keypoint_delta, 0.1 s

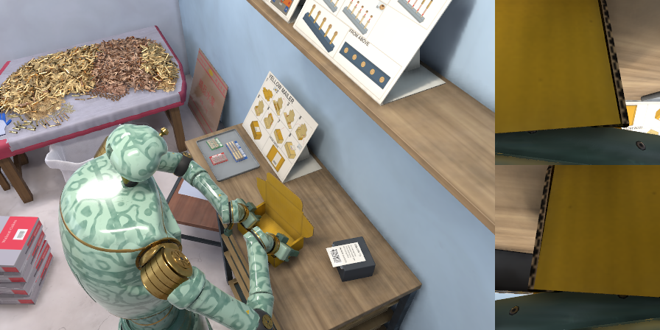R 107 1323 865, 61 75 28, -61 21 77, 20. L -24 1324 1036, 41 75 52, -59 -22 78, 23. Base. Camera 1346, -3 71 70, 100 4 0

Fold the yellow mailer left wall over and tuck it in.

R499509500503495503509494496 L497513502505495501501494509 B500500500
